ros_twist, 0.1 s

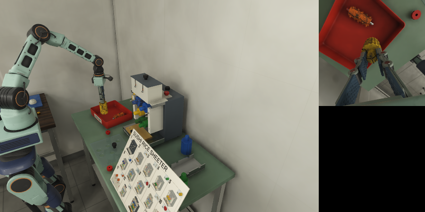R 514 226 178, 0 2 -100, -50 -86 -2, 23. Base. Camera 148 -1110 841, 47 74 -48, 84 -54 0

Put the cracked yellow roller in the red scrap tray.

twist: {linear: {x: 0.000, y: 0.004, z: -0.146}, angular: {x: -0.04, y: 0.02, z: -0.01}}
gripper: {position: 0.000}
cmd_vel: {linear: {x: 0.000, y: 0.000}, angular: {z: 0.00}}
